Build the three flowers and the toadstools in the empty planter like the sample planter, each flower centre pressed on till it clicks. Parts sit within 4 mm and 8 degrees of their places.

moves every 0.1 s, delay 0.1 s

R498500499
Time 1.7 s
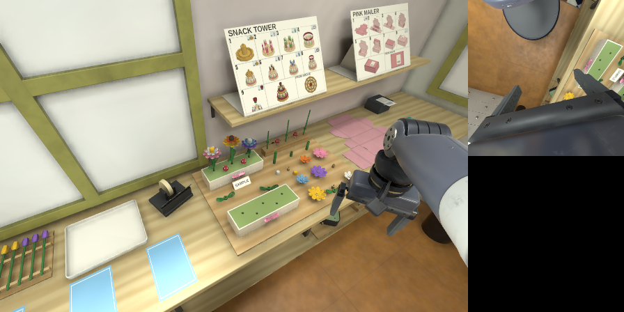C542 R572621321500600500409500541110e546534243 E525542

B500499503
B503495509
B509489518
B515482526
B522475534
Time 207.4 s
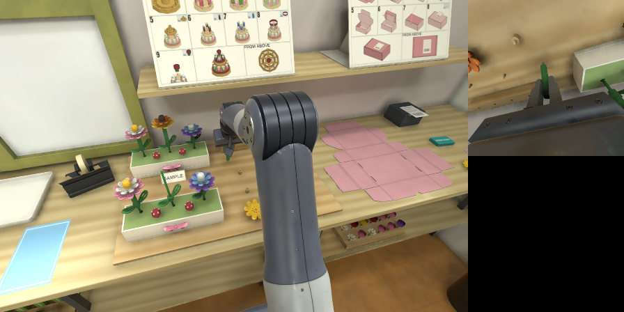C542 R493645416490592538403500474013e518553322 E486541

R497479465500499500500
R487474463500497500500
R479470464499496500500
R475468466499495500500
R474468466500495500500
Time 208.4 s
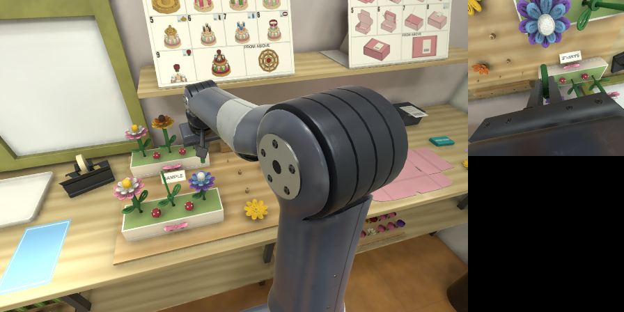C541 R474616382485592536407500462013e520537289 E486541

R474468466500495501500
R475468467500495501500
R476469468500495500500
R479473471499496500500
R482477476499497500500
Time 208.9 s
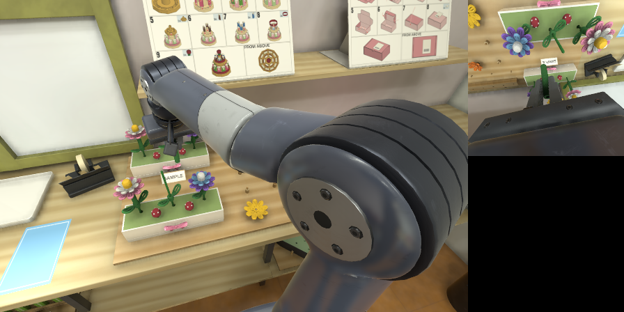C541 R459597362482592535411500453013e524534277 E486541

R487483483
R491489489500498500500
R495493493
R497495495
hold
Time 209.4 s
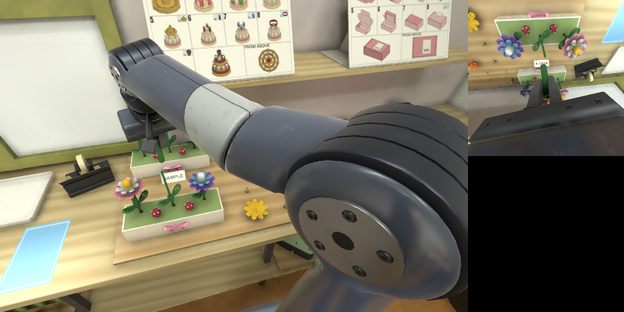C541 R453590355481592534413500451013e525534275 E486541

R500499499
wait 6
R502500501
hold
hold
hold
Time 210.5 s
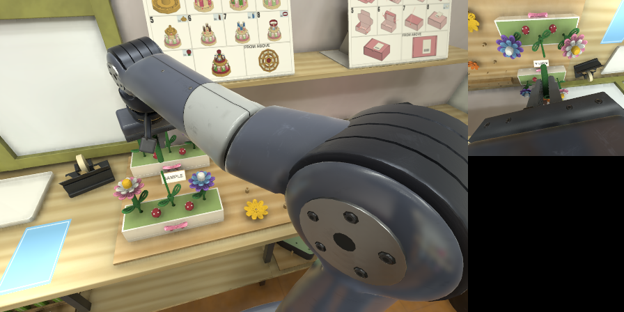C541 R453590355481592534413500451013e525534274 E486541

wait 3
R499504497500499501500
R497510495
R498512495
R499512498
R501510500
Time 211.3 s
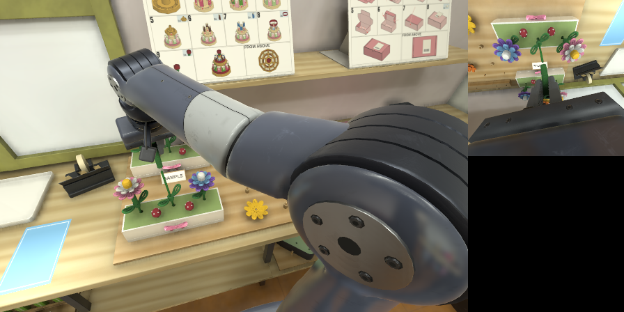C541 R452594353480592534413500450013e525534274 E486541

R501509500
R501509500
R501509500
R501512500
R501516500
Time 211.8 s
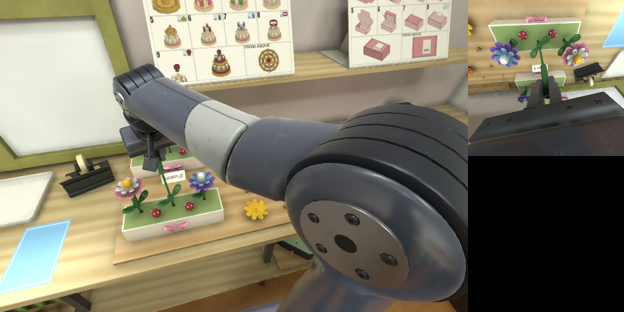C541 R452600353480592534414500450013e525534274 E486541

R501521501
R501525501
R501528501
R501528500
R501528500499500501500
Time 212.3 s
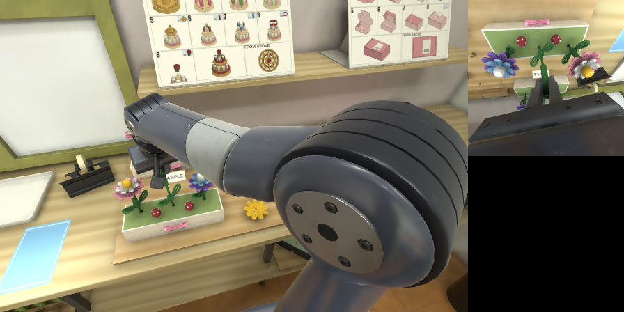C541 R452613353480592534413500450013e523534276 E486541

R501526500
R501520500
R500514500
R500506500
hold
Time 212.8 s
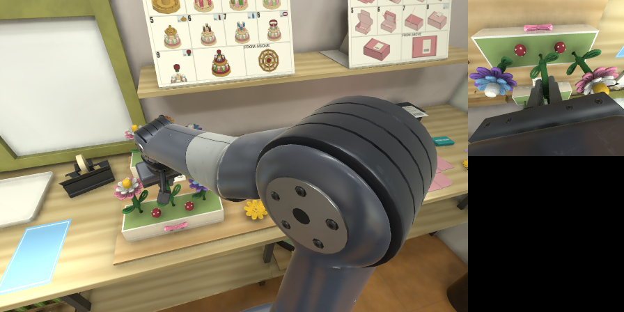C541 R453624354480592533413499450014e520535279 E486541

hold
R500500499500500500510
hold
hold
hold
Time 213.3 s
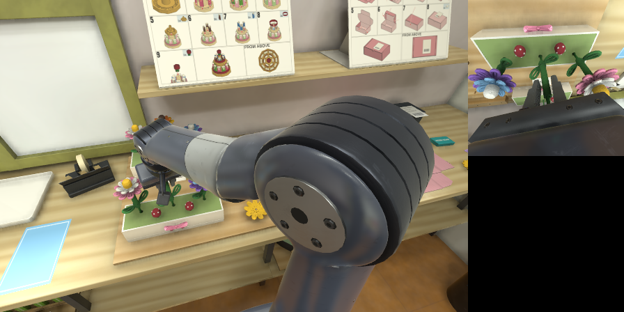C541 R452624353480592533413499450023e520535279 E486541

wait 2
R505494494
R509487486
R516480478
R523478475
R533482483497502499500
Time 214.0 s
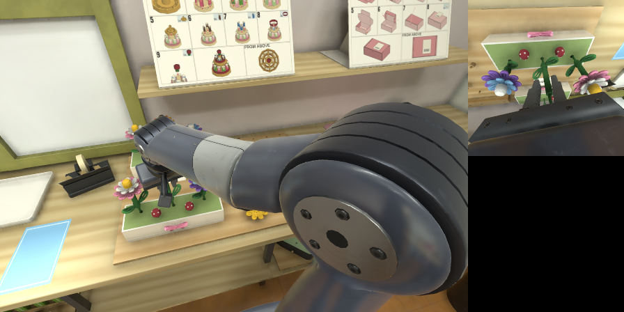C541 R456619348480592534413499450023e525534273 E486541

R541491495494504497500
R547502505493505496500
R550512510492506496540
R548522512492506496540
R544529512491506496540
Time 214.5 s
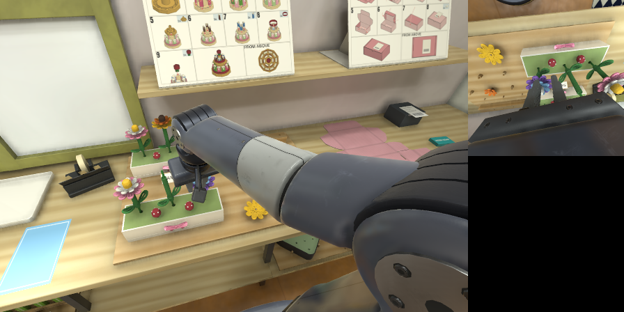C541 R478617346486596525410499456024e533534265 E486541

R543534512491507496540
R542534512492507497540
R542534511492506497540
R541532510492506496533
R536529509493505497500
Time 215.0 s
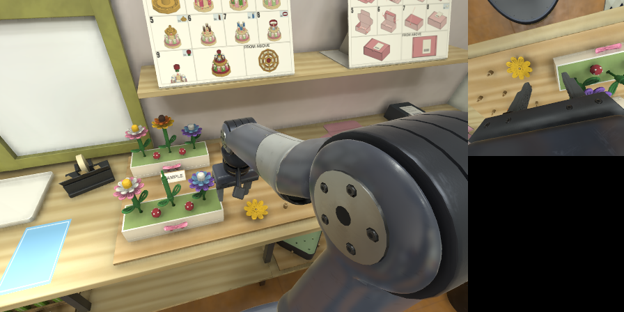C541 R499632352493599512406498466064e528534276 E486541

R530524507494504497500
R522517505496503498500
R515512504498502498500
R510507503499501499500
R506504501499501499500
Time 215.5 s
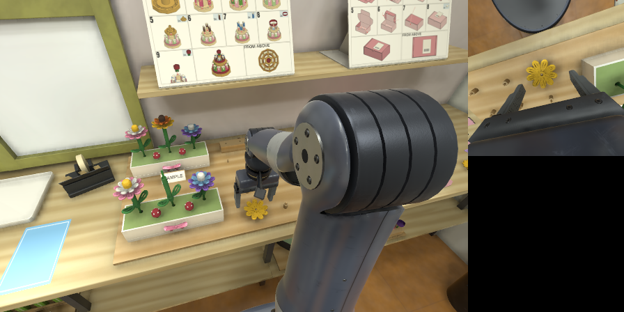C541 R516646356498600501403499474093e527536288 E486541

R504502500
hold
R501500500
hold
hold
R501506500500500500497
